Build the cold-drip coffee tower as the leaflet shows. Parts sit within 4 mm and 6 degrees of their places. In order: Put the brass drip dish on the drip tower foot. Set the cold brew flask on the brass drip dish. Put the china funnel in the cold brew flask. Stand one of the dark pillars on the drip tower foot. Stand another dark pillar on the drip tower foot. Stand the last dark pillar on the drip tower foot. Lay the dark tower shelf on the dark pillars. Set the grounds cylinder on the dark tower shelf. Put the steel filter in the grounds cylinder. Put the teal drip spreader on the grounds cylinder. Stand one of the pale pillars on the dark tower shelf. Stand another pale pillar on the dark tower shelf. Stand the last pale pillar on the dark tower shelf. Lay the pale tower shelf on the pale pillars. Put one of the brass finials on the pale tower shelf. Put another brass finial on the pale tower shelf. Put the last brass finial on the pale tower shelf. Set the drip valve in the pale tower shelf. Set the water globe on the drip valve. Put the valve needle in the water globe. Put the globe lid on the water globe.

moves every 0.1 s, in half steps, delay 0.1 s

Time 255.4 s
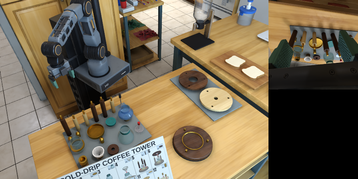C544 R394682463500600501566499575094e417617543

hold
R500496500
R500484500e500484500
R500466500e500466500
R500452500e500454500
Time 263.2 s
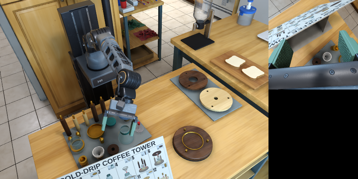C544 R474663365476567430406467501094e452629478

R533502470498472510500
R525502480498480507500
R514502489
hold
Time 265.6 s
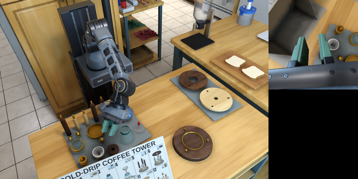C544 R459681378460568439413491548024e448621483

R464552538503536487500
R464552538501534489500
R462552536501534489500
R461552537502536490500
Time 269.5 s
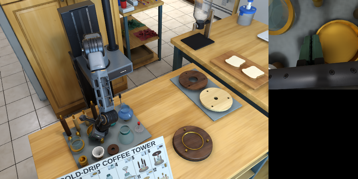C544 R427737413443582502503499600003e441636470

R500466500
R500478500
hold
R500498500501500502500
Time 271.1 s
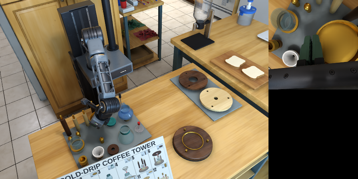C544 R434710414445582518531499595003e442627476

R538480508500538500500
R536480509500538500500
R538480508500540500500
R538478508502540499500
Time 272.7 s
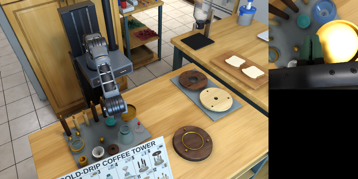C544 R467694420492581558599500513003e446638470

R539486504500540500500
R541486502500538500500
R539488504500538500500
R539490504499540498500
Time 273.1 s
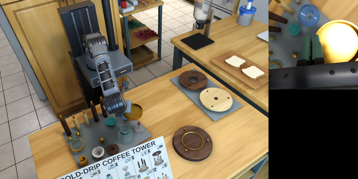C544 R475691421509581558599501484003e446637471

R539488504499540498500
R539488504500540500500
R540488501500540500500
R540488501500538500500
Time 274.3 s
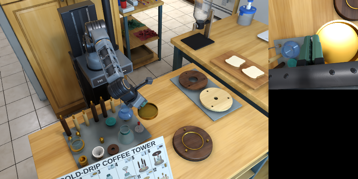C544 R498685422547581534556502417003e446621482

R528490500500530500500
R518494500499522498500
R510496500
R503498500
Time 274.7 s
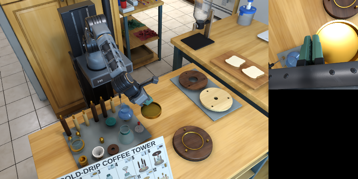C544 R505683422554582522535502406003e447617486

R500498500500500500500
hold
B500500499
B498500493
R499500498 B493500481
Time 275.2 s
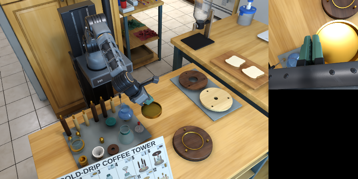C544 R506682422555581520532501405003e447616486

B488500466
R494498499 B484501453
B480501442
B477501434
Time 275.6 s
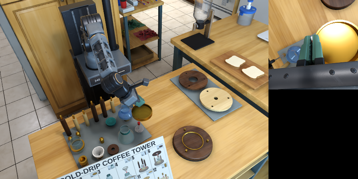C544 R492683419556581515524501403003e439616488

R498498501 B474502428
B473502422
B472502421
R499500498 B473502424
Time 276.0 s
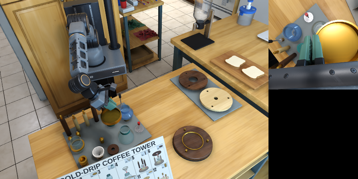C544 R458683415558581503504501400003e421616494

R500500500 B474502427
B476502433
B479501442
R503498500 B483501454
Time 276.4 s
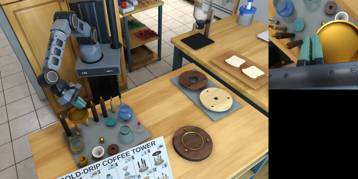C544 R424683419558581491482501402003e404617504

B488501466
B493500478
R502500499 B497500493
R504500499 B497500507
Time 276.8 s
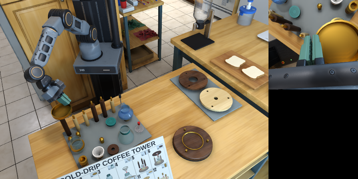C544 R407682424556581485472501404003e396617510

B493500522
B488500537
R503498503498500501500 B484500550
B481499561
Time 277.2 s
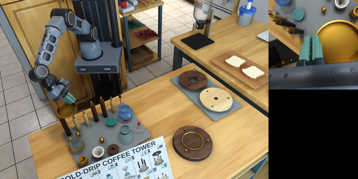C544 R416683427557581488477501403003e400616513

R503500500 B478499570
B476498576
R501498502 B475498580
B474498581
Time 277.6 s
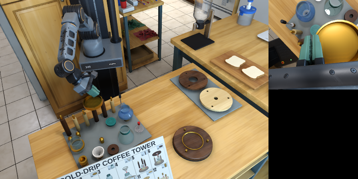C544 R445683440558581498495501400003e414616521

B475498579
B476498575
B478498569
R499500498 B480499559
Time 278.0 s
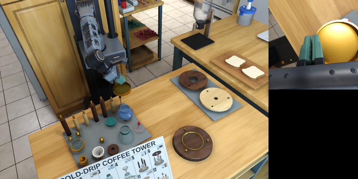C544 R476682462557581511518501402003e427616534

B484499547
R497500497 B489499534
R497500497 B493500521
B498500509
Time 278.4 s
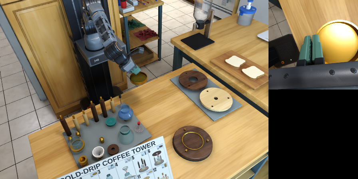C544 R493682480555582519532501405003e434616544

R497500497 B502500509
B507500519
B512500535
B517500549
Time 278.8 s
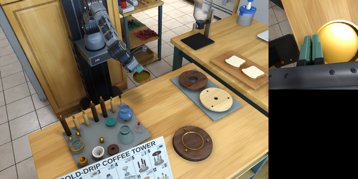C544 R497683482554581521535501406003e436616544

R504500502 B520501560
B522501568
B524501574
B526502577
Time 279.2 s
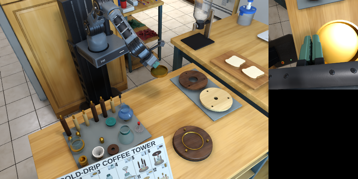C544 R521683493550581530550501413003e451616544

B528502581
R501500502 B527502580
B526502576
B524502572
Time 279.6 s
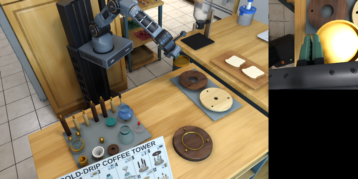C544 R551683513542582540568501427003e471616548

B521501563
R499498498 B518501553
B514501542
B510500530
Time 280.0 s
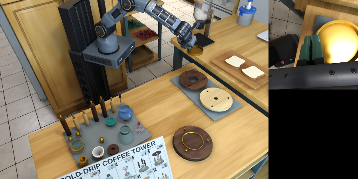C544 R572683535534582547581501441003e487616554

R499498498 B506500516
R496498495 B503500502
B502500488
B504500473
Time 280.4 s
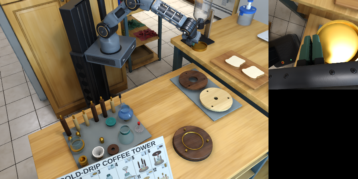C544 R578682543531582549584501446003e492616557

B507500460
R502500496 B510500448
B512499439
B514499430
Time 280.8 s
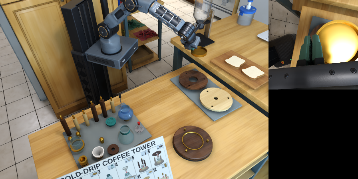C544 R575683530535582546579501439003e490616549

R499500498 B515499425
R499500498 B515499422
B516499420
B516499421
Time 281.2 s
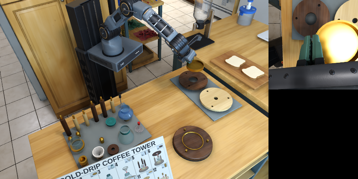C544 R563683494544581537563501423003e486616534

B515499423
B513499430
B512499439
B510499449
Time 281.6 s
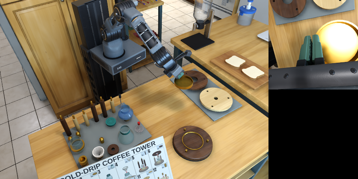C544 R544683463552581527545501411003e478617519

R501500502 B508500460
B506500473
R503498503 B503500487
R504498502
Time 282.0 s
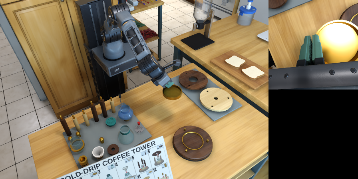C544 R532683450554581521534501406003e472616512

hold
hold
hold
hold
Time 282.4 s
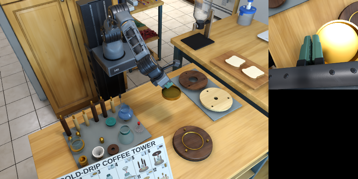C544 R531682448555581520533501406003e472616512

hold
B502500500
B512500499
B525500498
B532500497
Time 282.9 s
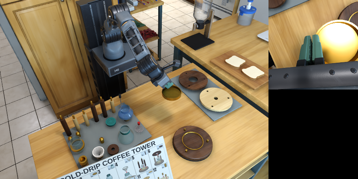C544 R531682448555581520533501406003e473616511

B526500497
hold
hold
hold
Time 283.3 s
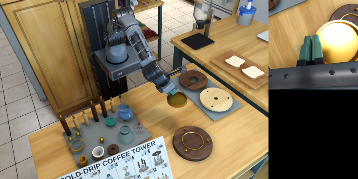C544 R536683437554581520533501405003e477616502

hold
hold
hold
R502486499500502500500
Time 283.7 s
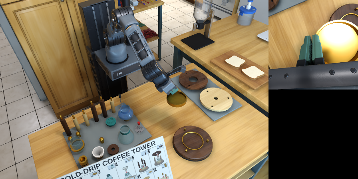C544 R536683438555581519532501405003e477616502

R508480494500506500500
R522504482500516500500
R534540469500528500500
R545566460503536500500
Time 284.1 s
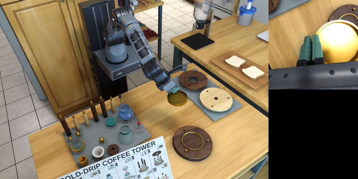C544 R538681436555582517527501404003e478617502

R545572457503538500500
R547574459503538500500
R545574457500538500500
R545574457500540500500
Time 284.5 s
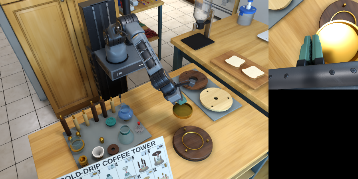C544 R547695428557582504502504400003e483625497

R545572457500540500500
R544572459500538500500
R547574459502538499500
R545572460503538500500
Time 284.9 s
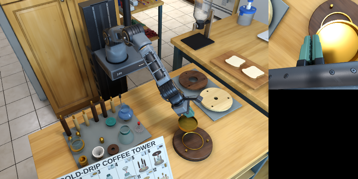C544 R556711419556582489475504403003e490638493

R542568463501536502500
R531554469500528500500
R522538479500520500500
R511518488500512500500
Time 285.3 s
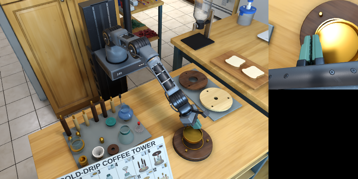C544 R565725412551583478453506412003e496655490

hold
hold
hold
hold
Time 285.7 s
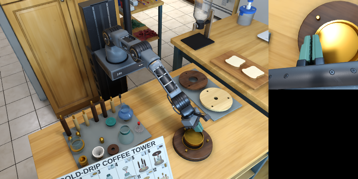C544 R566727410550583475448506415003e497659490

hold
R499514498
R497526497
R496530498
R497524500
R498520501
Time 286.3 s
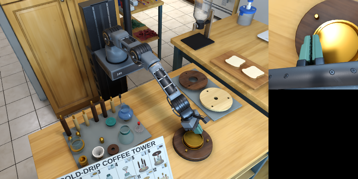C544 R566731410550583475448506415003e497662490

R500518500
R500512500
hold
hold
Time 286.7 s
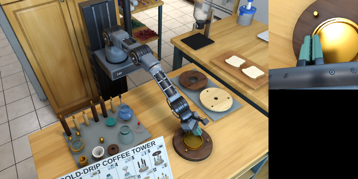C544 R566734410550583475448506415003e497664489

R500504500500500500515
hold
hold
hold
hold
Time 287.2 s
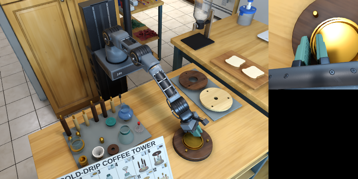C544 R566735410550583475448506415018e497665489

hold
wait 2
R500478500
R494456499500500500540
R473442499499500498540
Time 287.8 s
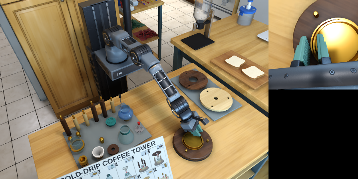C544 R566732410550583475448506415018e497663489

R446450501500500500540
R418462498498500501540
R401476499498500501540
R391486500498500501533
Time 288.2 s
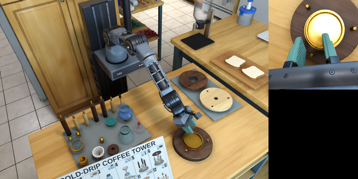C544 R553723410550583474448505415041e492648490

R391486500
R391486500498500501500
R391484500
R391484500498500501500
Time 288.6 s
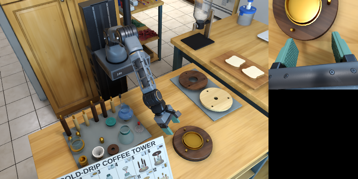C544 R533720410550582473448504415069e481635490

R393486500
R393486500498500501500
R391486500
R391486500498500501500
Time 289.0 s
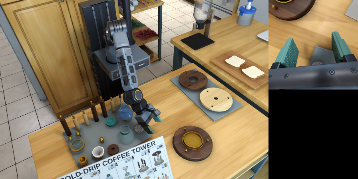C544 R508717410550582472448502415069e470627491

R391486500
R393486500498500501500
R402486501
R422488500
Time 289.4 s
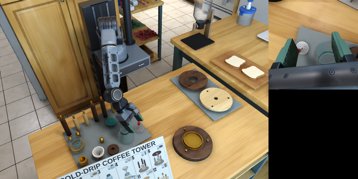C544 R486714411549582471448501415069e459623492

R443494500
R469498500
hold
hold
